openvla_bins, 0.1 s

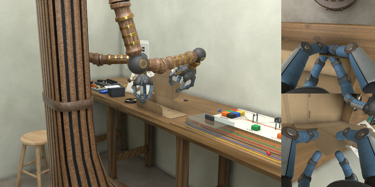R 241 -54 2021, -34 61 71, 16 -71 68, 66, tips 0 -45 179, 40 0 178, 0 41 178, -40 0 178. L 23 49 2110, 6 100 5, -98 5 18, 3, tips 0 14 177, 14 2 176, 1 -9 178, -9 1 178. Base. Camera 594, -1 -97 -23

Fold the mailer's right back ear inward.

131 122 121 126 131 131 85 128 128 128 128 128 128 128 128 128 128 128 128 128 128 128 128 128 128 0 128 128 128 128 128 128 128 128 128 128 128 128 128 128 128
